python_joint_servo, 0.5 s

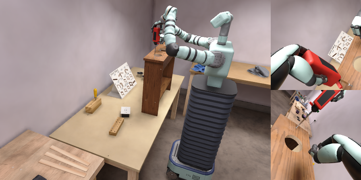R joints 72 52 -39 101 112 -75 21, 488 -63 1347, 13 24 -96, 45 85 28, 0, tips 29 54 86, 17 35 54, 5 34 53. L joints 89 50 -29 96 119 -127 82, 476 128 1483, 10 -5 -99, -92 37 -11, 36, tips 12 -14 105, 17 -63 105, 3 -63 105. Torso joints 438. Base. Camera 92 1596 1787, 30 -83 -47, -93 -36 4
right.servo_j([1.254, 0.912, -0.685, 1.767, 1.948, -1.303, 0.362])
right.gripper.move(0.000)
right.move_thumb(0.029, 0.054, 0.086)
right.move_index(0.017, 0.035, 0.054)
right.move_middle(0.005, 0.034, 0.053)
left.servo_j([1.559, 0.866, -0.504, 1.675, 2.077, -2.221, 1.430])
left.gripper.move(0.036)
left.move_thumb(0.012, -0.014, 0.105)
left.move_index(0.017, -0.063, 0.105)
left.move_middle(0.003, -0.063, 0.105)
torso.move(0.438)
base.move(0.000, 0.000, 0.000)

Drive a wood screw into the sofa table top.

right.servo_j([1.254, 0.913, -0.685, 1.768, 1.948, -1.303, 0.362])
right.move_thumb(0.029, 0.055, 0.085)
right.move_middle(0.005, 0.033, 0.054)
left.servo_j([1.531, 0.871, -0.503, 1.706, 2.061, -2.206, 1.432])
left.gripper.move(0.022)
left.move_thumb(0.013, -0.043, 0.096)
left.move_index(0.018, -0.051, 0.102)
left.move_middle(0.003, -0.052, 0.102)
